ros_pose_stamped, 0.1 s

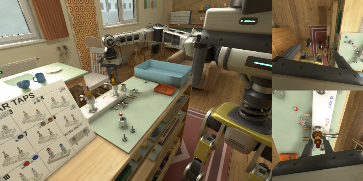R 287 -617 169, 0 0 -100, 55 -84 0, 32. L 404 -1 390, 0 0 -100, 0 -100 0, 110. Base. Camera 649 60 513, -53 -68 -50, -78 63 -4
right_pose: {position: {x: 0.2870, y: -0.6174, z: 0.1690}, orientation: {x: 0.958, y: 0.285, z: -0.002, w: 0.001}}
right_gripper: {position: 0.0324}
left_pose: {position: {x: 0.4040, y: -0.0008, z: 0.3898}, orientation: {x: 1.000, y: 0.001, z: 0.001, w: 0.000}}
left_gripper: {position: 0.1100}
base: {forward: 0.0000, left: 0.0000, turn_left: 0.000}

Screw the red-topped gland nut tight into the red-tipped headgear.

right_pose: {position: {x: 0.2870, y: -0.6174, z: 0.1689}, orientation: {x: 0.863, y: 0.505, z: -0.002, w: 0.001}}
left_pose: {position: {x: 0.4039, y: -0.0009, z: 0.3899}, orientation: {x: 1.000, y: 0.001, z: 0.001, w: 0.000}}
base: {forward: 0.0001, left: 0.0000, turn_left: 0.000}
